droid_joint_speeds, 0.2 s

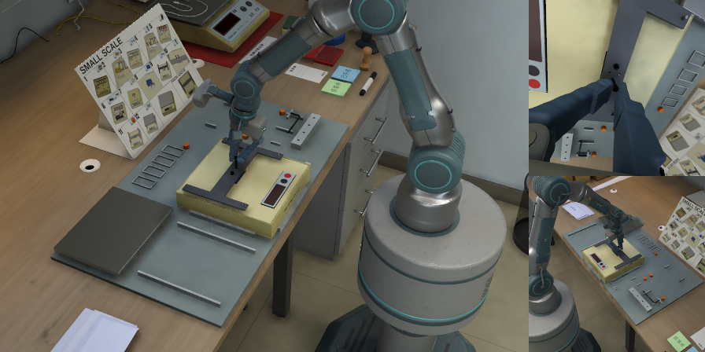R joints -9 20 118 -2 33 99, 525 73 119, 16 1 -99, 99 2 16, 9. Torso joints 69. Base. Camera -149 1273 1259, 33 -67 -66, -89 -45 1

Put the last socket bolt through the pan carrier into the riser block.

[0.00, 0.05, 0.02, 0.00, -0.06, 0.00, 0.93, 0.000, 0.000, 0.000, 0.00]
